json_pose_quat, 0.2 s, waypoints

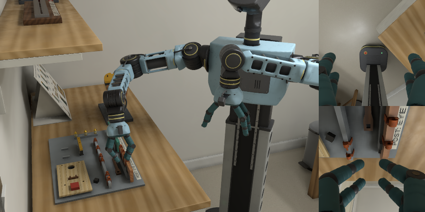R 509 -347 111, 26 26 -93, -71 70 -1, 22, tips 18 -19 131, 19 19 131, -19 19 131, -19 -19 131. L 473 28 311, 0 0 -100, 0 -100 0, 112, tips 19 66 131, 19 -66 131, -19 -66 131, -19 66 131. Base. Camera 1444 268 822, -82 -40 -41, -44 90 -1
{"right": {"position": [0.509, -0.347, 0.111], "rotation": [0.174, -0.380, 0.906, 0.068], "gripper": 0.022, "thumb": [0.018, -0.019, 0.131], "index": [0.019, 0.019, 0.131], "middle": [-0.019, 0.019, 0.131], "ring": [-0.019, -0.019, 0.131]}, "left": {"position": [0.473, 0.028, 0.311], "rotation": [0.001, -1.000, 0.000, 0.000], "gripper": 0.112, "thumb": [0.019, 0.066, 0.131], "index": [0.019, -0.066, 0.131], "middle": [-0.019, -0.066, 0.131], "ring": [-0.019, 0.066, 0.131]}, "base": [0.000, 0.000, 0.000]}

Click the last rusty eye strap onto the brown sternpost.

{"right": {"position": [0.563, -0.359, 0.100], "rotation": [0.171, -0.375, 0.908, 0.072], "thumb": [0.018, -0.020, 0.130], "index": [0.019, 0.020, 0.131], "middle": [-0.019, 0.018, 0.131]}, "left": {"position": [0.474, 0.028, 0.311], "rotation": [0.001, -1.000, 0.000, 0.001]}}
